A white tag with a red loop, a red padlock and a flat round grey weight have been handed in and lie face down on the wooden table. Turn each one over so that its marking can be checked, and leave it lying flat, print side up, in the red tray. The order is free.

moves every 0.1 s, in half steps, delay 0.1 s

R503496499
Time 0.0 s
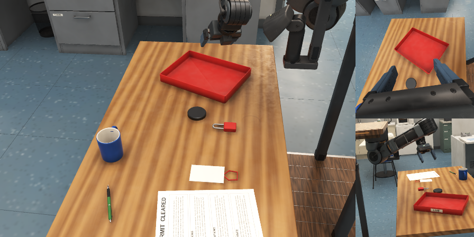C540 R529645533482573565598507520094e541577581

R503498499
Re496498499
hold
Re492492497
Re489490498
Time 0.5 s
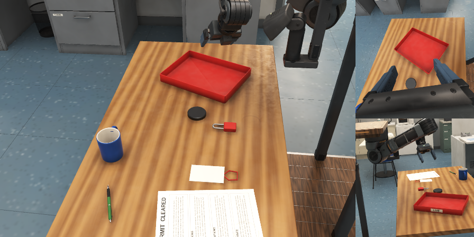C540 R529645533482573566598506520094e541577581

R502498501e486488495
Re485490497
Re486488495
Re485488494
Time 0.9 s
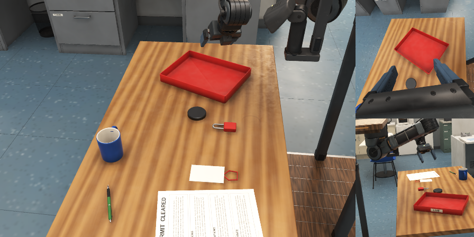C540 R529645533482573566598506520094e538574580

R503498499e485486494
Re485486494
R503498499e487488494
Re489488495
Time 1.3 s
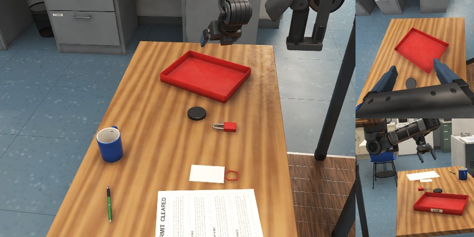C540 R529645533482573566598507520094e535571579

Re489490495
Re491490496
R503496499e492492497
Re494494498
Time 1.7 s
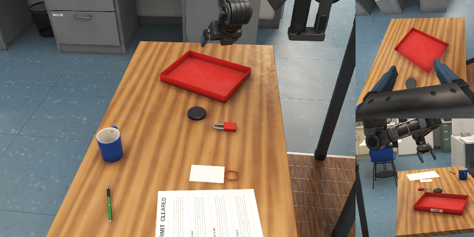C540 R529645533482573566598507520094e533569578

hold
hold
hold
hold
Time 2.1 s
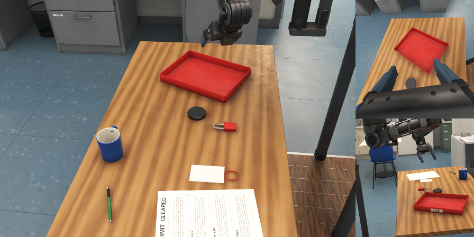C540 R529645533482573565598507520094e532568577

hold
R495508497495484497500e505474496
R487524491491466496500e508472503
R473540486486446495500e511494520
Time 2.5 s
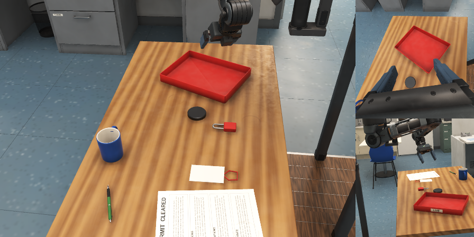C540 R527649531473576559593506535094e533565577

R462556481485430494500e513518538
R453560477487422498500e514538551
R452562472489420502500e515542552
R457564471493420507500
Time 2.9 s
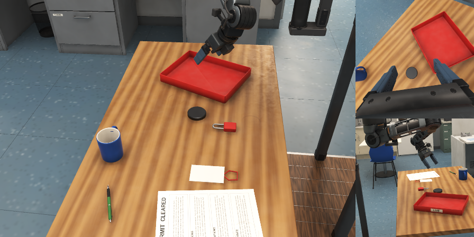C540 R517662526449581530560509579094e535571586

R464564471496420512500
R474564470499420516500
R483566471501422520500
R497572476503424527500e524582553
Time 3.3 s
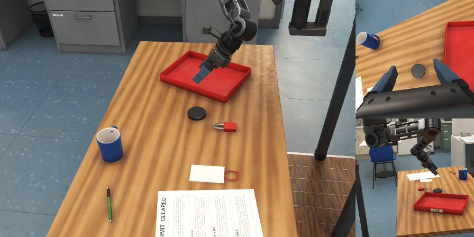C540 R512677520432573496506512599094e538579593

R508578478505426532500
R514584480507430536500
R515586481508438537500e593664591
R509578487503460527500e625682601
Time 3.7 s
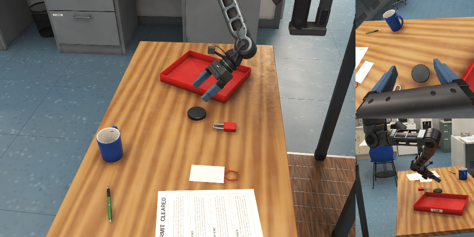C540 R514695517425557466459502591094e547604606

R497560493500482514500e600636559
R495534494e545564519
R498510499
R500498500500500500500
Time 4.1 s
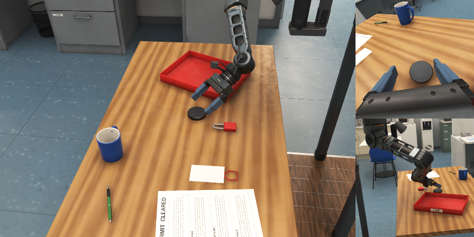C540 R513702515425554462455500589094e560622614

hold
R500498500500500500492
R499498502500496500500
R497500505500492500500
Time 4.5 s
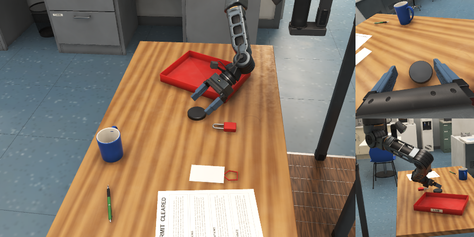C540 R513702515426554461453500589090e560621614

R495502507500490500500
R495502504500490500500e514498512
R495504504500490500500e520504514
R495504504499492502500e516504511
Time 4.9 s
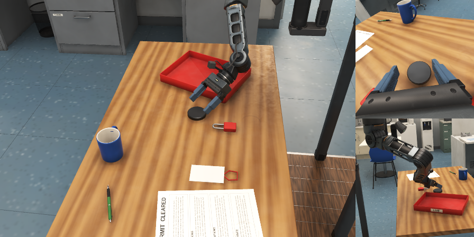C540 R511703517429555456447500585086e563620616

R496504502499492502500e512504508
R496506502500494500500e512506508
R496506502500494500500
R498506499
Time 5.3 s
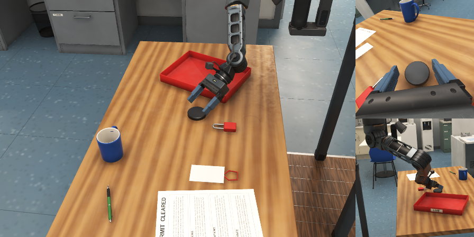C540 R510705517431554452443500582086e565621617

R498508499500498500500
R498508499
R498508499
R499508497
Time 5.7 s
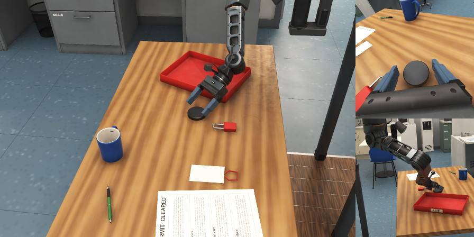C540 R509707517431554451442500582086e565623617

R499508497
R499508497
R499508497
R501508498
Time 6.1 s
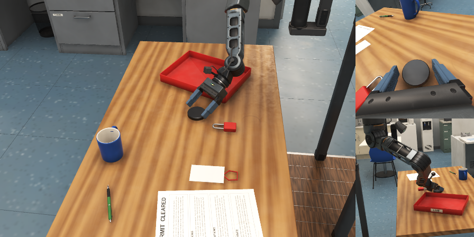C540 R509710517431554451442500582086e565625616

R501508498
R500510500
R500510500
R501508498
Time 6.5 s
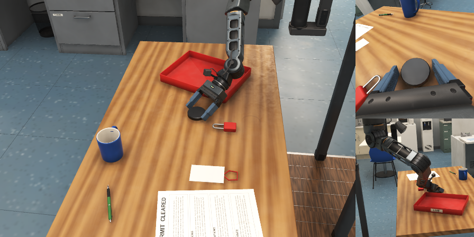C540 R509712517431554451442500582086e566627616

R501496498
hold
hold
R502498501
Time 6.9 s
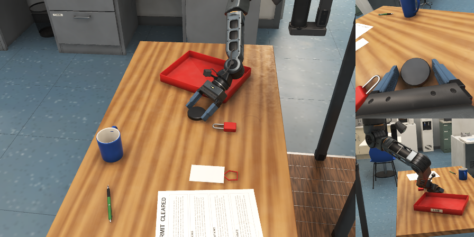C540 R509712516431554451442500582086e565627615

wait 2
R502498501500500500497
hold
R502498501500500500497
hold
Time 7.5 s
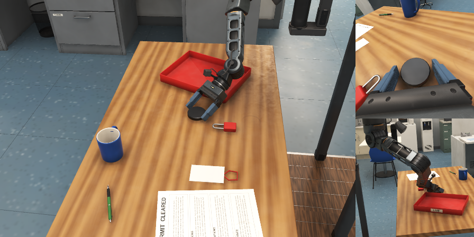C540 R509712517431554451442500581083e566627616

R501496498500500500497
hold
R501496498500500500497
hold
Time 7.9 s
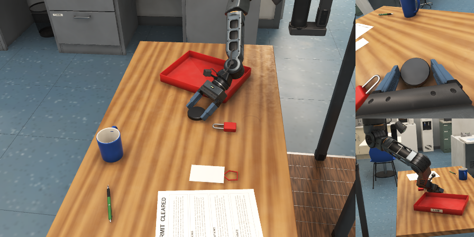C540 R509712517431554451442500581077e565627615

R503498499500500500497
hold
R501496498500500500497
hold
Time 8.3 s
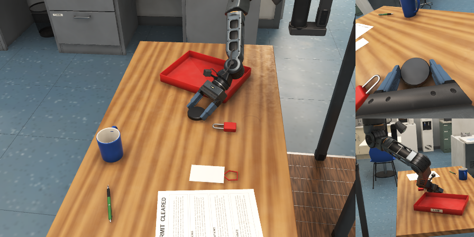C540 R509712517431554451442500581072e565627615

R501496498500500500497
hold
R500496500500500500497
R500496500500500500497
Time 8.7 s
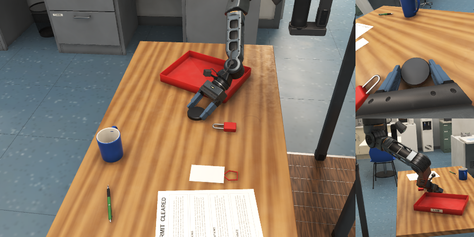C540 R509712517432554451442500581071e565627615

R502496501500500500497
R503496499500500500497
R503496499500500500497
R501496498500500500497
R501496498500500500497
R501478503495506497497
R498450506487516491500
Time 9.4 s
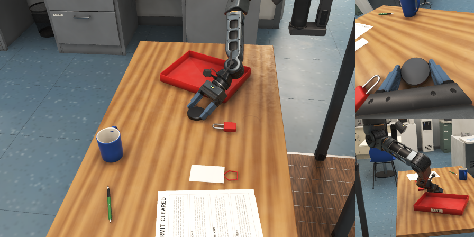C540 R509712517432555452442500582071e565626616

R491426516474532485500
R485416529461550478500
R481422538452562474497
R479436541447564475497
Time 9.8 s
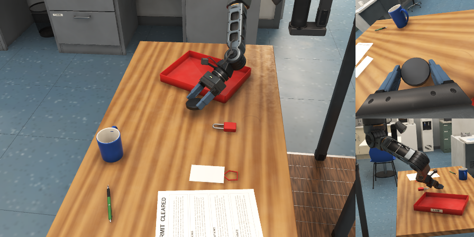C540 R506698521427555460469526592071e572623622

R481454545444564479497
R482464551445566481497
R484472555444564483497
R484478559443564485497
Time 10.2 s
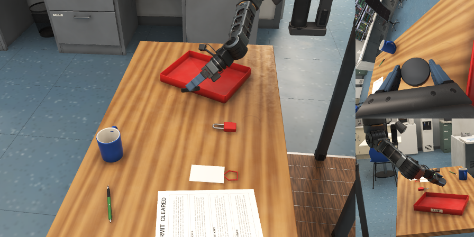C540 R502689531420554475518562576071e589636624

R486484563442566489497
R489488565442564492497
R490492568441566494497
R488494570442566496497
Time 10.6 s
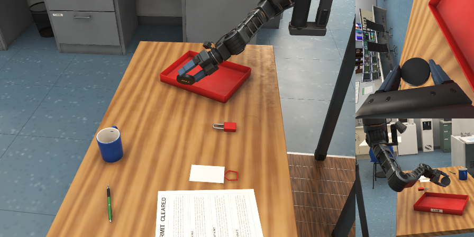C540 R499687547417555493553583519071e607653619

R490498568441566501497
R491500569442564504497
R493500566442564506497e556586408
R495500564443564509497e544582397
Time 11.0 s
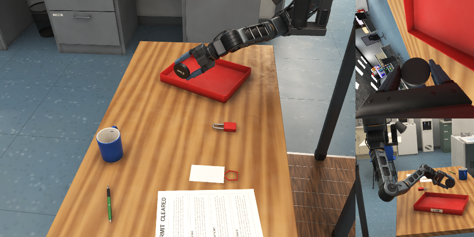C540 R497688560417555508549580465071e620671603

R495504564443566512500e532576393
R496506563444566515500e520566390
R498506559444564517500e509558388
R499508558444564522500
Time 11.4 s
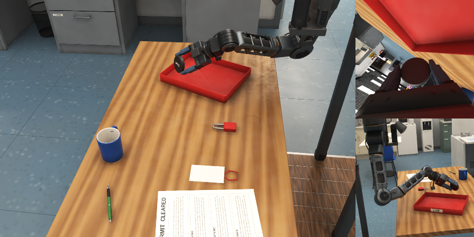C540 R495690574420555525514557419071e625686580

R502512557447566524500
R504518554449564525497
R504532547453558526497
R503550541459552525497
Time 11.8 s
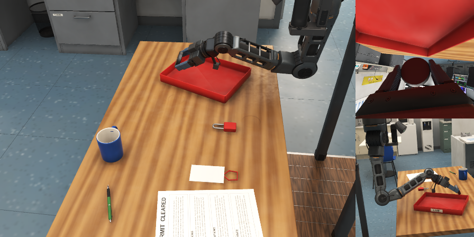C540 R496695587426555540465519409071e624692560

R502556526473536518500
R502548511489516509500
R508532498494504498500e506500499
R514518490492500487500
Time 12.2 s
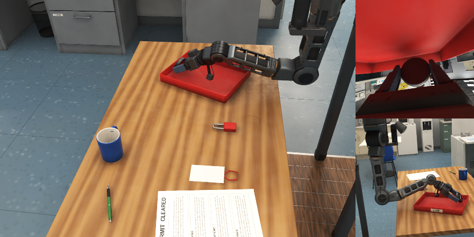C540 R496707591431555547444500417071e625693557

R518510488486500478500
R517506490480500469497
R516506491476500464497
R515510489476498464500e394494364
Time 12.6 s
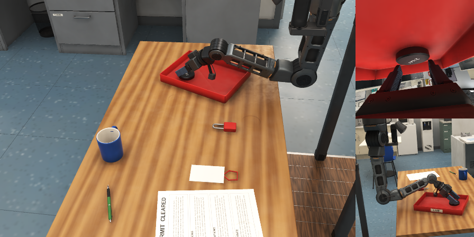C540 R499709590444574538444500417069e614694543

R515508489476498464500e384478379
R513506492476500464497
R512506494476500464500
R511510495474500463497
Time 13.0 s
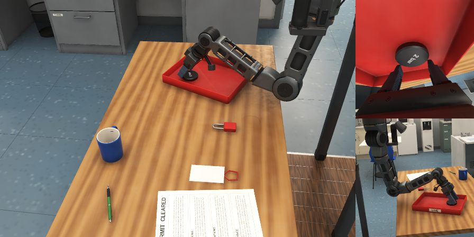C540 R502711587462589525445500417064e590688523

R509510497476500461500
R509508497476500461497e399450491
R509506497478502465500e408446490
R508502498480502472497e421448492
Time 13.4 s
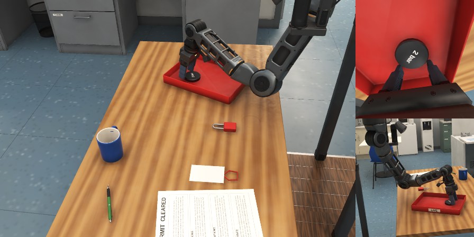C540 R504713586491599506444500417061e569678520

R507502497486500481524e444460493
hold
Re488488492
hold
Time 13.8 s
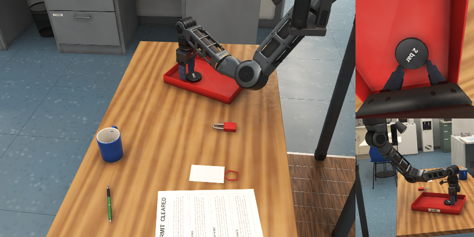C540 R504714586500600500445500417064e561672519

R500496500500500500500
hold
hold
hold
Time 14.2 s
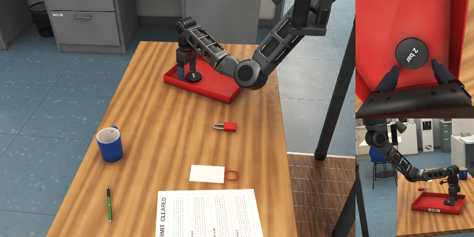C540 R504714586500600500444500417085e561672518

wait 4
R503494499
hold
hold
R502496501
hold
R502492501502500501500
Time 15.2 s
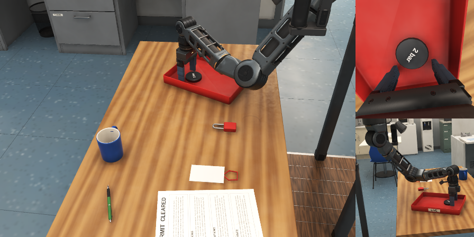C540 R504713586500600500444500417085e561671518

R499466497508496510500e501494474
R498438492515488520497e501486445
R493420478524466529500e517488426
R491418467533444530500e550514442
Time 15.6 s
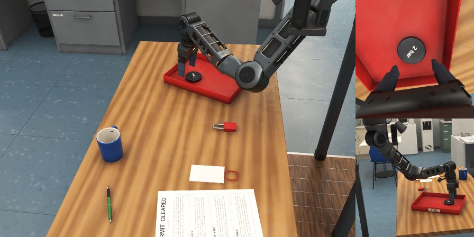C540 R503701583483598512459504409085e562670509

R488432458537428523500
R488454450537422516497
R494472442539420510497
R500480437540422506497
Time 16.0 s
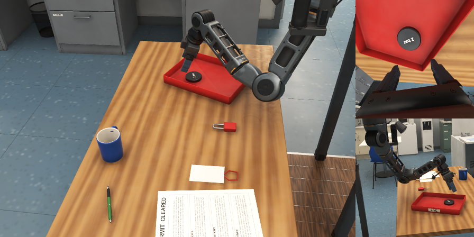C540 R501692574464591522506525403079e580680506

R507486430542422502497e614562557
R513490424543424501497e617560583
R517494422546426500497e613550612
R521496417547426498497e598536640
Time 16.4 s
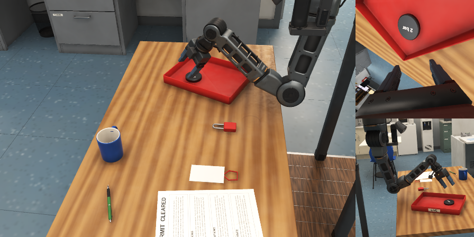C540 R503690558449582526553553434073e605692523

R523498414550428498497e574518658
R527500412551428496497
R529502408554430496496
R533502406556432497500e511484600
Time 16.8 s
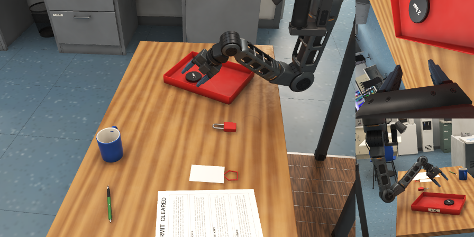C540 R508690539437573526575566494066e616693554

R539502408556434497500e500484580
R545504407558434496500e490482568
R552506410561436496500e478482557
R562508409563436497500e469482549
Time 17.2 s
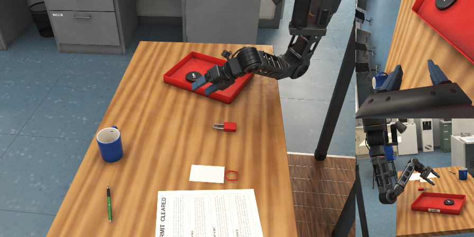C540 R517691520427564523564553556066e614690569

R576514414561438496500e466482542
R586520418561440496500e461484532
R591532424558446496500e461486522
R587544434551454496500e465490508
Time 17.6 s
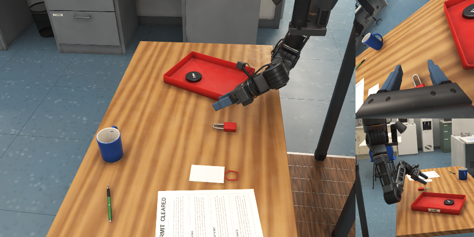C540 R534696502420557516531518593066e606686576

R570550451536466498500e476494503
R545548470518482498500e478496504
R522530486507492500500e482496502
hold
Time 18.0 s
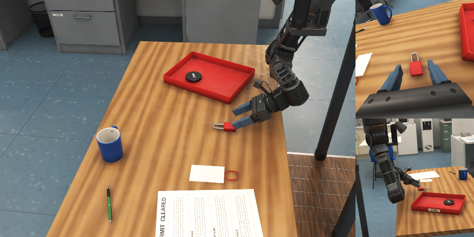C540 R545705495417555512514500599066e601685576

hold
hold
hold
R502498501500500500497
R501502503500500500497
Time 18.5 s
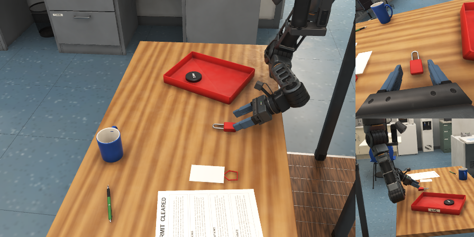C540 R545706495417555512514500599066e600685576

R499506502500502500500
R499508502
R499508502498502499497
R499508502500500500497
